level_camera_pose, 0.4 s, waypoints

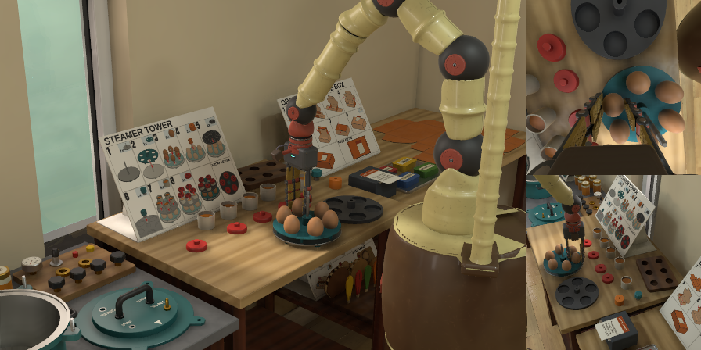R 105 868 2019, 0 100 0, 59 0 -80, 42. Base. Camera 928, 0 36 93, 100 0 0
R526717755500600500559500420042 B500500500

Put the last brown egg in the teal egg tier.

R526718755500600500561500420052 B500500501
